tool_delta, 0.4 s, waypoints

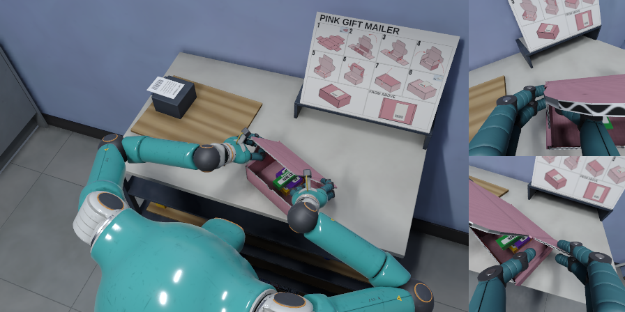R 134 1121 719, 23 62 75, 97 -21 -12, 31, tips 0 -26 145, 12 24 147, -12 21 146. L -12 1137 887, 61 54 58, 60 17 -78, 0, tips 0 9 144, 12 -6 146, -12 -3 146. Base. Camera 2129, -6 80 60, 100 8 0

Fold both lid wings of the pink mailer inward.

R517549485521479482504t500499500i500501499m500507502 L522492504494476497500t500479487i500514494m500513493 B500500500
